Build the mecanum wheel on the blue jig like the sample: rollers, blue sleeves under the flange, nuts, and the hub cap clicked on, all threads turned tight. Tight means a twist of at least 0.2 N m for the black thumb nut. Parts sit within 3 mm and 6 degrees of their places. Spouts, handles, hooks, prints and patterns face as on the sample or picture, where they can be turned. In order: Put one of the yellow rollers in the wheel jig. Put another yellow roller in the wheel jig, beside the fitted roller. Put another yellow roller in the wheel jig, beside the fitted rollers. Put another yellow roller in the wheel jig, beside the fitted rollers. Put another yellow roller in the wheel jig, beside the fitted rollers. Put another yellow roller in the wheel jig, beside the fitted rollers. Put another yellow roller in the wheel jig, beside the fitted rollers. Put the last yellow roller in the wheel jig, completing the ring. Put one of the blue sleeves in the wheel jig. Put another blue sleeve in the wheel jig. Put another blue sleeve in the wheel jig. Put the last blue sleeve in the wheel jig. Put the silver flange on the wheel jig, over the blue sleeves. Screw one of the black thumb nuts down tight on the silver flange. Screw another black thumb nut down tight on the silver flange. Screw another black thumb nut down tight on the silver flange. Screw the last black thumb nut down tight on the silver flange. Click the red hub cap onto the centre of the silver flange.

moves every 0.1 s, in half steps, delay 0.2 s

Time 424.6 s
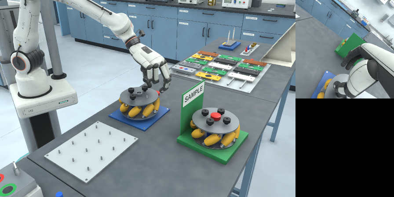C529 R508624497508600495580490441055t531528676i534605678m509605678r486558593l470556584e379525541

R465498492500492500500t488494501
R468498506500494500500t492491501
R475498518500494500500t496490501
R484500525500494500500t500492501
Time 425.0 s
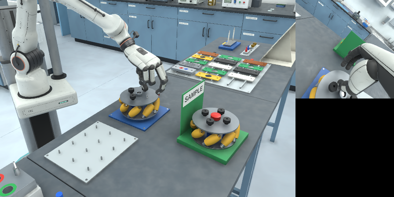C529 R502624493509599494583490445048t517535676i534605678m509605678r486558593l469555584e376524541

R496504530500494502500t503494501
R506504532500494500500t505496501
R516502529502494500500t508498501
R523500520502496500500t510503500
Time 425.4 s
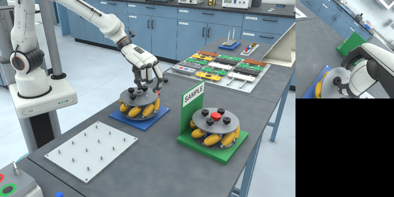C529 R500624499508599494585490449059t512525676i534605678m509605678r486558593l469555584e372523542

R529498508500496500500t509506500
R528498498500494498500t506510499
R521496485500494498500t503510499
R512496475500494498500t500510499
